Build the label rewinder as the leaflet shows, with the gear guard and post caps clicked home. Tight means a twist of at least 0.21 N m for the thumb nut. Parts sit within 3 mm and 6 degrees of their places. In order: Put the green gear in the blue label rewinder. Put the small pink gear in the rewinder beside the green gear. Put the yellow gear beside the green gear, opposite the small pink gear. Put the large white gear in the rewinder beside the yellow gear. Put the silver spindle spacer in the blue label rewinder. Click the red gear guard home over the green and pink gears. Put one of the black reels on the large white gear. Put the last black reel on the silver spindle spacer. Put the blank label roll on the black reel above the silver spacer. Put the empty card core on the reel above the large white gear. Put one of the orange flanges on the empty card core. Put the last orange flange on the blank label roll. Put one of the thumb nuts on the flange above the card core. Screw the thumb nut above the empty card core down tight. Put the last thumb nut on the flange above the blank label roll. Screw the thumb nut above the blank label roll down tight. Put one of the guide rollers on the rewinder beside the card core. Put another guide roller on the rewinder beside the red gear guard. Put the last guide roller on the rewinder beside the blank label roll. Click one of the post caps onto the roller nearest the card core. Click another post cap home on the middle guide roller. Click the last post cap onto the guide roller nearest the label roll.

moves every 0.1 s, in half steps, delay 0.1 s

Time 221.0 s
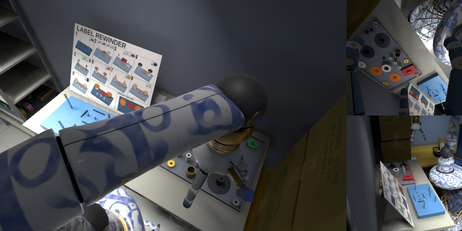C552 R525617299500600500401500512142t500418647i571541647m429541647e456551257

hold
R503500503500502500500
R509496511498512496500
R525494528494530492500e506494543
R542496547493548488500e514490572
R558506568494562487500e532494593
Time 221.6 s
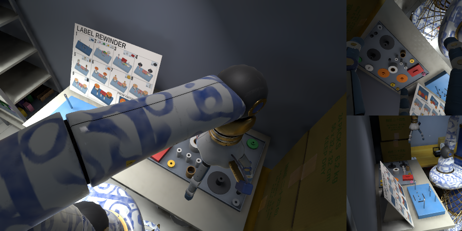C552 R531616305505600496405506532142t500418647i571541647m429541647e458550266

R572522580497572488500
R582544586500578489500e569512603
R587566588505582491500e587522593
R587584580509582496500e598534575
R578590568513576501500e598540555
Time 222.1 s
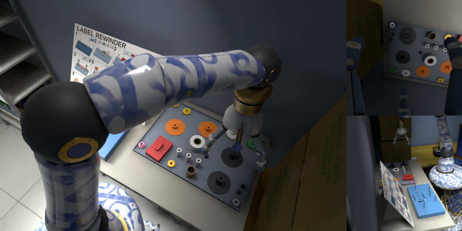C552 R551630326506599491450511586142t500418647i571541647m429541647e478555291

R565586554515568504500e589540533
R550570539515554504500e573534516
R533548525512536503500e548524505
R516522511507518501500e522512499
hold
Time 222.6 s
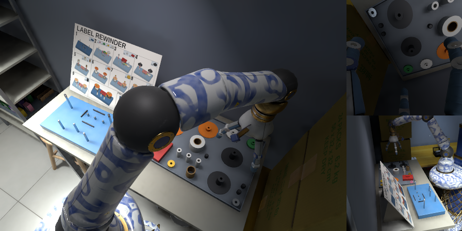C552 R563645336499600499490501599142t500418647i571541647m429541647e495563297

hold
hold
hold
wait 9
R502502504t500505500i495497500m505497500
R504504505500502500500t500511500i490495500m509495500
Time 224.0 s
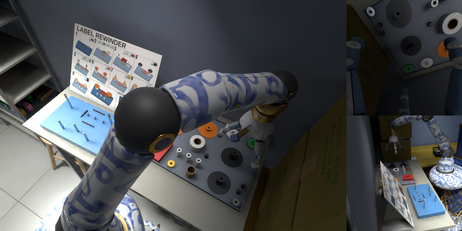C552 R563645336500600500490500599142t500418647i571541647m429541647e495563296

R504504505t500512500i490494500m510494500
R506502504500502500500t500510500i491495500m509495500
R507504506500504500500t500507500i491494500m509495500
R508506509t500505500i491495500m509495500
R512508512500504500500t500505500i491495500m509495500
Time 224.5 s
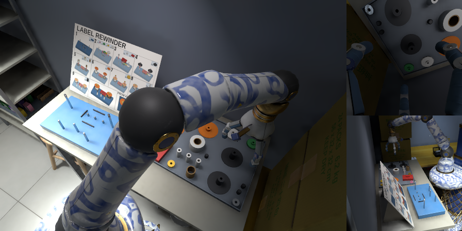C552 R564647338500600500492500600114t500434647i556532647m444532647e497564298

R513510514500506500500t500506500i491495500m509495500
R515512515502508499500t500507500i491495500m509494500
R518512516501510497500t500508500i490494500m509494500
R519514518499510498500t500508500i490494498m510494499
R520514520500510500500t500508500i490494494m510494494
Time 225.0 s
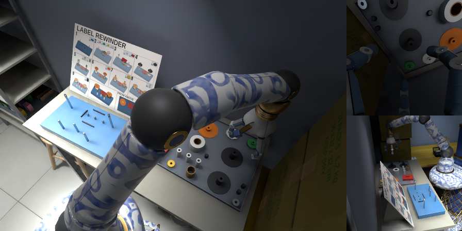C552 R568649342500600500499500600087t500444647i542524647m457524647e501568302

R522516521500512500500t500508499i490494489m511494490
R522518521500512500500t500508500i489494488m511494487
R520518522502512499500t500511495i490494491m510495491
R520518520502512499500t500512491i491495496m509495495
R520518520500512500500t500512487i492495498m508495498
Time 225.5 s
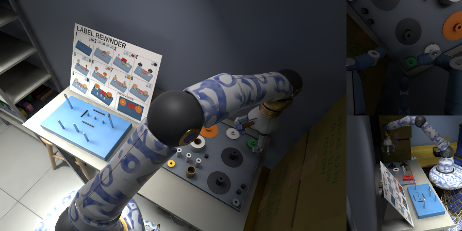C552 R574654347500600500510500600052t500458644i526515633m474515634e507575306

R520520520499512498500t500511490i495497499m505497499
R520520522501512497500t500509495i497498500m504498500
R520518520502512499500t500507498m502499500
R521520519500512500500t500506499
R520522520500510500500t500505500
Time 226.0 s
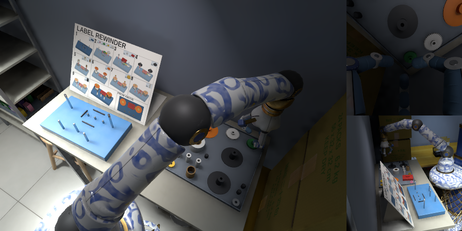C552 R579659352500600500521500598032t500474633i520511633m481511633e512583311

R520524520502510499500t500498500i496498498m504498498
R519524518502510499500t500502500i499500500m501500500
R518526516499508498500m499500500
R516526517499508498500m498501501
R514528516502508499500
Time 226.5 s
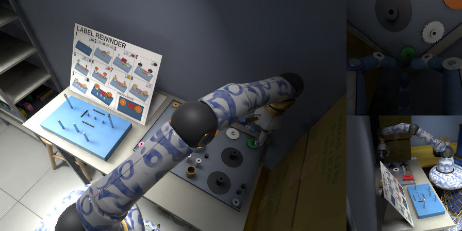C552 R584666357500600499529501596027t500477633i518511633m482511632e517592315

R513528514502506499500i501500500
R511526510500504500500
R510524509500504500500
R507524506
R503524503
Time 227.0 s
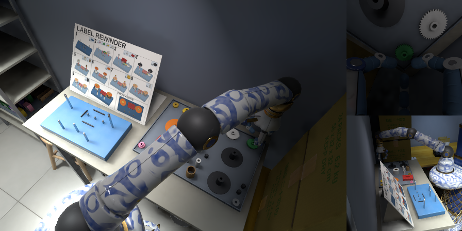C552 R587673360499600500534500594028t500478633i519511633m481511633e520600317

R501520502
R501518502
R500514500
R500512500
R500510500
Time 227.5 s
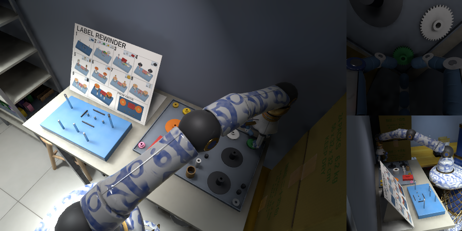C552 R588678361500600500534500594028t500478633i519511633m481511633e520601318

R500508500
R500506500
hold
hold
hold
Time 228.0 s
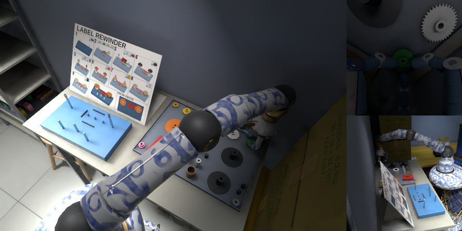C552 R588680361500600500534500594028t500478633i519511633m481511633e520602318

R502500499
R503504497
R503506497499502498500
R501508497
R500510500500500500500
R500510500
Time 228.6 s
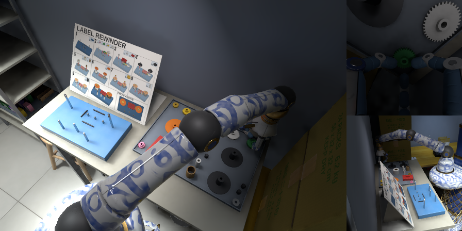C552 R588681360500600500535500594028t500478633i519511633m481511633e521602318

R500510500
R500510500
R500512500
R500510500
R500510500
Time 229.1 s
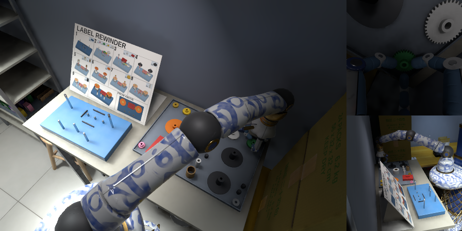C552 R588684360500600500535500594028t500478633i519511633m481511633e521603318

R500510500
R500510500
R500510500
R500498500
R500498500
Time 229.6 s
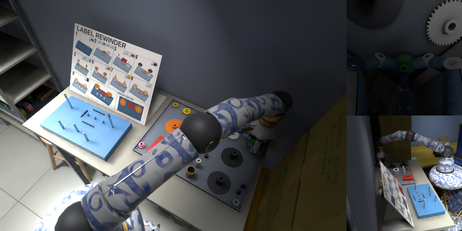C552 R588686360500600500535500594027t500478632i519511632m481511632e521604318

hold
hold
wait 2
Rt500504500i497498500m503498500
Rt500505500i496498500m504498500
Ri496498500m504498500
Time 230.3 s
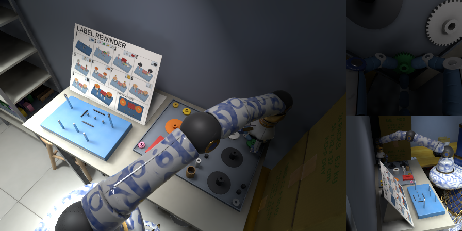C552 R588686360500600500535500594023t500481632i517510633m483510633e521604318

Rt500504500i496498500m504497500
Rt500503500i496498500m504497500
Rt500503500i496498500m504497500
Rt500499500i496498500m505498500
Ri501500500m505498500
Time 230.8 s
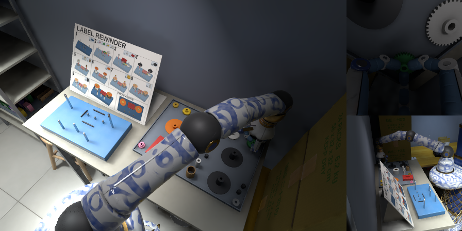C552 R588686360500600500535500594013t500484633i512507633m488506633e521604318

R500502500t500501499i499499499m502500499
Rt500507497i492495494m508496494
Rt500512493i485492489m513493488
Ri485492489m514492488
Rt500508495i488493492m511494492
hold
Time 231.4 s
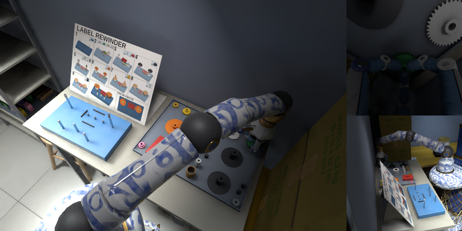C552 R588686360500600500535500594010t500486632i512507632m490505632e521604318

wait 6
R500502500
hold
Rt500509494i487493491
R500500500t500510493i486492489m513493490
Rt500511492i484491487m515492488
Rt500512492
Rt500508494i488493491m511495492
hold
hold
R500486500
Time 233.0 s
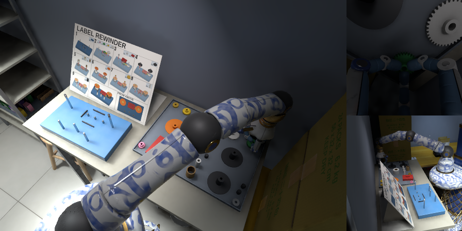C552 R588686360500600500535500594010t500486632i512507632m490506632e521604318

R497470499
R489444500
R477424503500498500500
R459412507500494500500
R440412509500490500500t500509494i487493491m512495492
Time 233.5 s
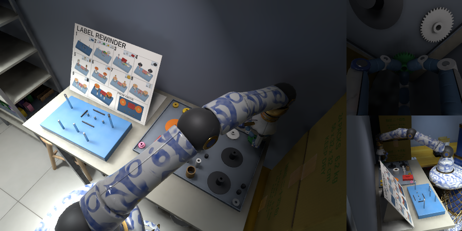C552 R585673361501600500534500594010t500486632i512507632m490506632e516594317

R422422510500488500500i486493490m513494491
R410434513499486503500t500511492i484492488m514493489
R402448515499486503500t500512491i483491486m516492487
R398458516499484503500
R394466516498482501500
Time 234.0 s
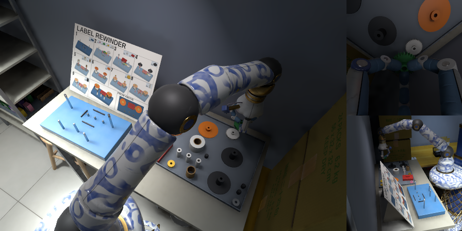C552 R563655364501600501522499597010t500486632i512507632m490506632e499573313

R391472515498480501500
R389478516499480503500
R389482516499480503500
R390488518499478503500
R388492519499478503500
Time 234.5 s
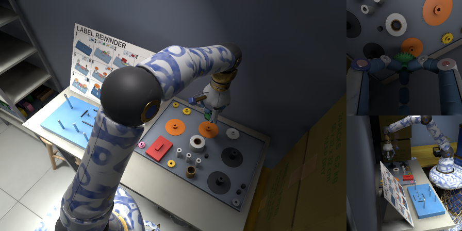C552 R534649368501600500505500600010t500486632i512507632m490506632e483562307

R388494519499478503500
R390496518501478502500
R389498516500478500500
R387498517498478501500
R390498518499478503500t500511492i484492488m514494490
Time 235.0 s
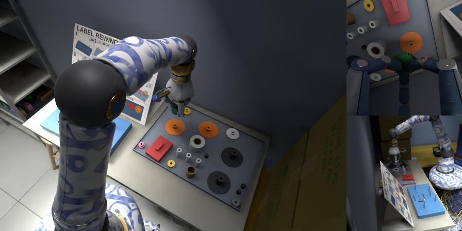C552 R505648372501600500484500599010t500486632i512507632m490506632e471556302

R390500518499478503500i483491487m515493489
R389502516501478502500t500512491i483491486m516493488
R389502516501478502500t500511492i484491488m514494490
R389504516499478503500t500508494i487493491m511496493
R390506518498480501500t500509494i486493490m512495492
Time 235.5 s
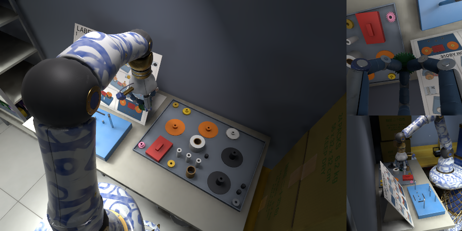C552 R475648376501600500464500593010t500486632i512507632m490506632e464555302

R390512518500482500500
R390516518501482502500t500510493i486492489m513495491
R392522517501480502500i485492488m514494490
R396530517501482502500t500511492i484491488
R402544515501484502500i483491487m515493489
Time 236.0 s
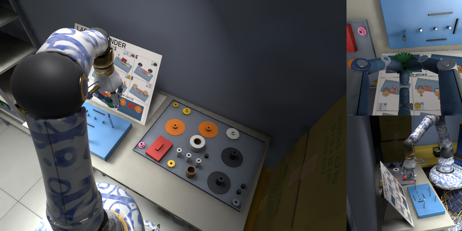C552 R446653381501600500449501586010t500486632i512507632m490506632e458557309

R410556513501486502500t500512491i482490486m516493488
R432562510500490500500
R459562505
R481550502501498502500
R494532501
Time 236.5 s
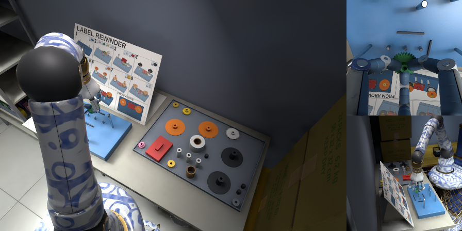C552 R428668383501600499441501581010t500486632i512507632m490506632e453563319

R500514500
hold
hold
hold
hold
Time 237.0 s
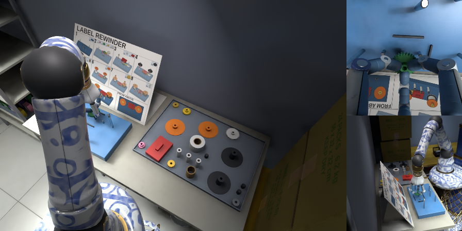C552 R428671383500600500441500581010t500486632i512507632m490506632e453564320

R501500497
R499502494
R500502491
R500502491
R501506493
R501510497
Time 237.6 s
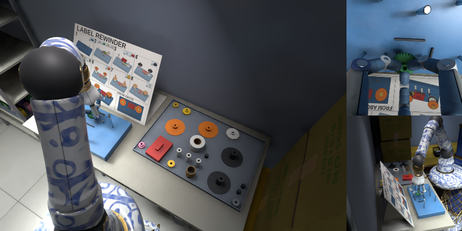C552 R428672381500600500441500581010t500486632i512507632m490506632e453563319

R500510500
R500510500
R500510500
R500510500
R500510500
